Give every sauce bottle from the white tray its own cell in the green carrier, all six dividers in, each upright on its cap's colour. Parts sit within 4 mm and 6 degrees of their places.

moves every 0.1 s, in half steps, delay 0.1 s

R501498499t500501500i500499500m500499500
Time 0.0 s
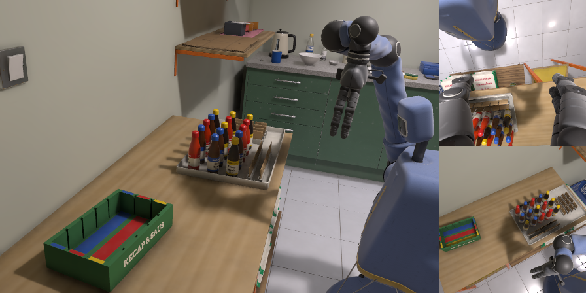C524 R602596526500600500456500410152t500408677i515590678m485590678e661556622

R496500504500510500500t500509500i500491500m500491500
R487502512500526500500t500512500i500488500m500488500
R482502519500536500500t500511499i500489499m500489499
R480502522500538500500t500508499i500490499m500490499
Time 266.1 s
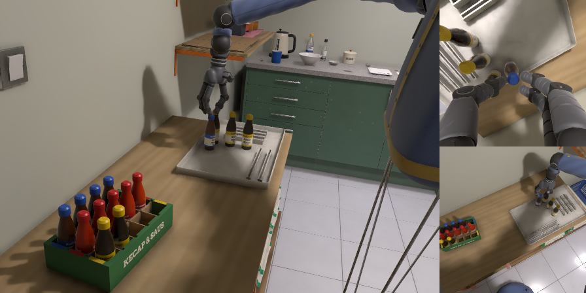C524 R504627629494600494426491433024t500476677i515523678m485522679e609497632

R502512496t500506500i500495500m500494500
R502506496t500501499i500499500m500499499
R503504497t500511495i500492497m500492496
Rt500521490i500484493m500484493
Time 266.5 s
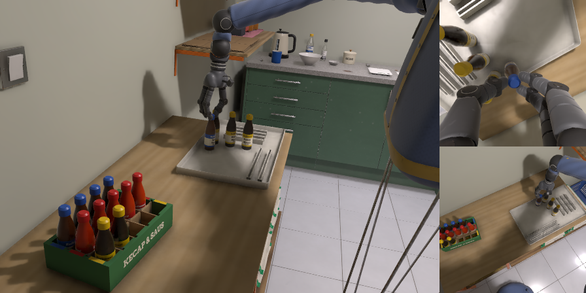C524 R504630629493600494426491433016t500480677i515520679m485518679e608498632

Rt500528486i500478491m500478491
Rm500479491
Ri500479491
R502494496
R502474496t500526487
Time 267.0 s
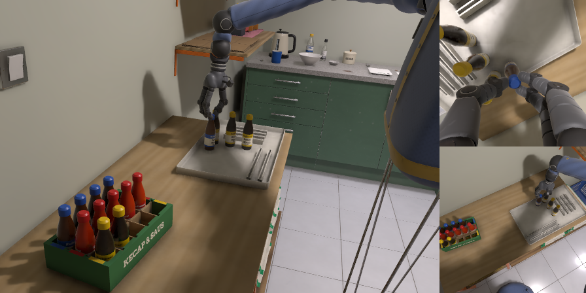C524 R504631629493600494426491433013t500482676i515519677m485516677e609498632

R499450493t500524489i500480492m500482493e503480500
R492434474500496500500t500525488m500481492e494470497
R484430451500494500500t500522490i500482493m500483494
R471448426500492500500t500525488i500480492m500481492
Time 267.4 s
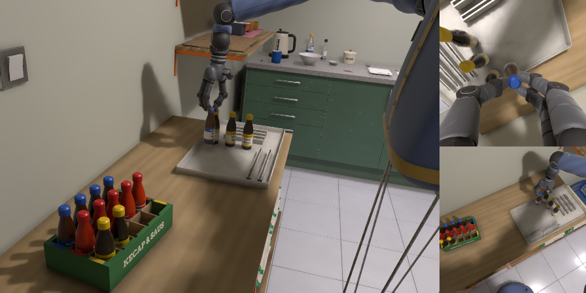C524 R503621625493600494427491432013t500482676i515519677m485517677e610494632

R461472410500490497500t500526487i500479491m500480491
R455482403500488497500e435490481
R456482401500488500500e441490481
R459480401500488500500m500480492e444496481
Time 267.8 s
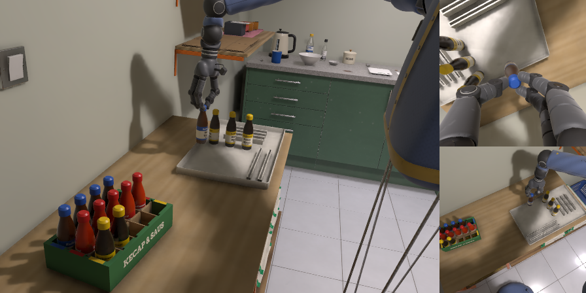C524 R494615607494600494433492427013t500482676i515519677m485516677e600491629

R462480401500490500500e441496479
R460482400499490501500e437494474
R459484401497490500500e434494471
R459486401499490499500e432498468
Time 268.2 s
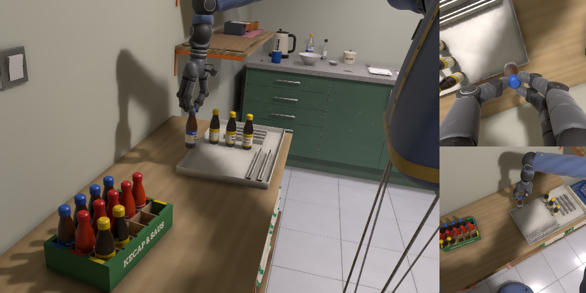C524 R485612586494600493439491421013t500482676i515519677m485516677e588489624

R459486401500490500500e433502467
R459488401499490501500e432500463
R459490401499492501500e432498460
R460494400500492500500
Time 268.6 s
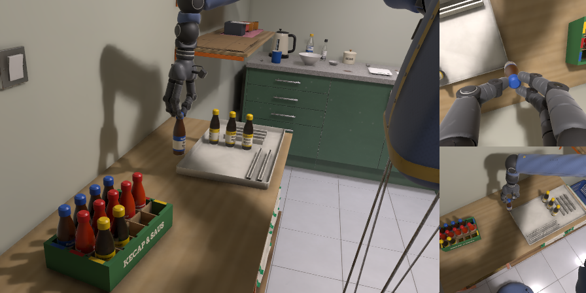C524 R475610565495600493444491417013t500482676i515519677m485516677e573488617

R460494400500492500500
R459494401499492501500
R459496401499494501500e431506447
R459496401500494500500e429502443
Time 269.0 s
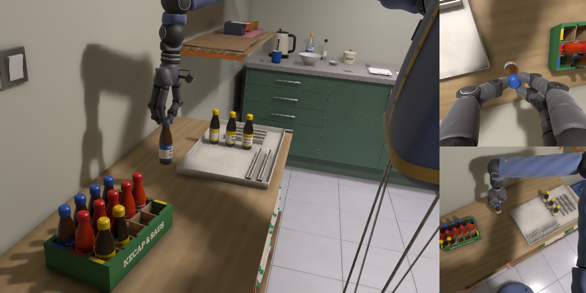C524 R466610544496600492449491414013t500482676i515519677m485516677e557488607

R459496398501492501500e430502437
R459496398500492503500e434506436
R459496401499492501500
R459494401499494501500
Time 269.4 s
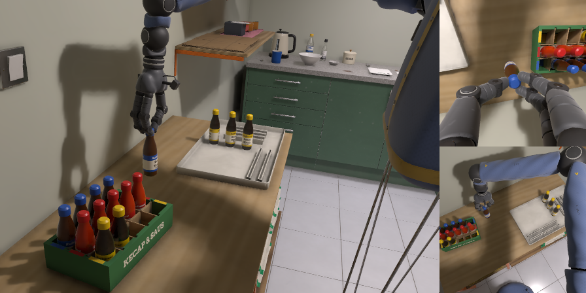C524 R456610523496600492454491412013t500482676i515519677m485516677e542488594

R459496401500494500500
R460496400500492500500e440508425
R462496404500492503500e445502425
R470496421
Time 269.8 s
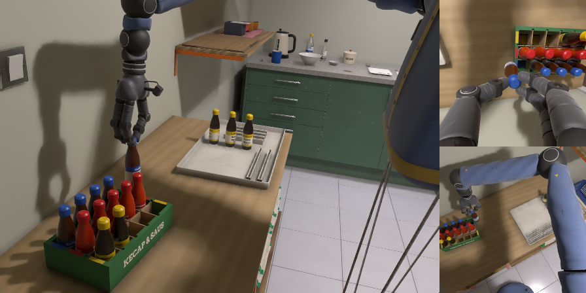C524 R447610502497600492459491409013t500482676i515519677m485516677e529489578

R479496443499496501500
R489494471i500478491
hold
R501496499
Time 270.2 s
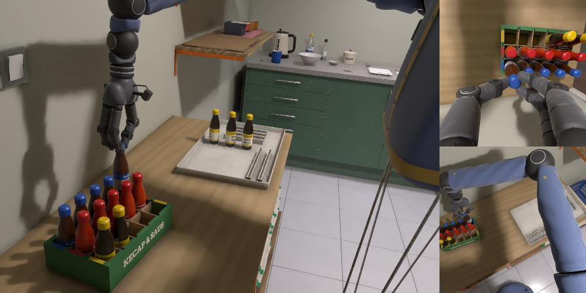C524 R442610493496600492461491408013t500482676i515519677m485516677e522490569

hold
hold
hold
R500512497503500500500
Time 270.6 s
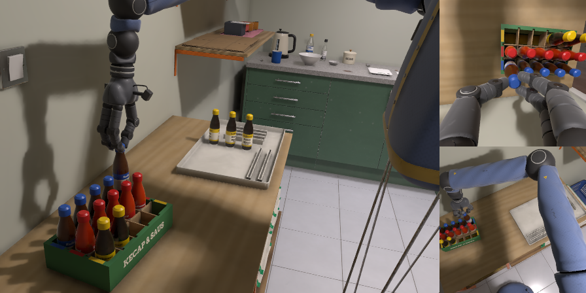C524 R442610493496600491461490408013t500482676i515519677m485516677e522490569

R500530497
R499548496
R502556496e492540488
R503556497e493536490
